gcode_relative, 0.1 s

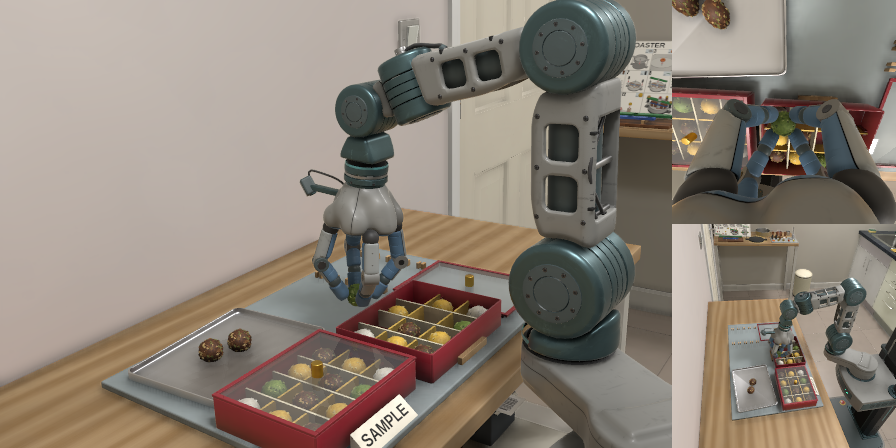R 501 -104 105, 10 2 -99, -66 -74 -8, 27, tips 0 -24 157, 23 0 157, 0 22 157, -23 0 157. Base. Camera -88 697 520, 59 -75 -30, -80 -60 -5

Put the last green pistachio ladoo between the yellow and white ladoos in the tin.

G91 G1 X-4.9 Y-12.4 Z-6.7 A-0.5 B-0.3 C-1.2 S12.4
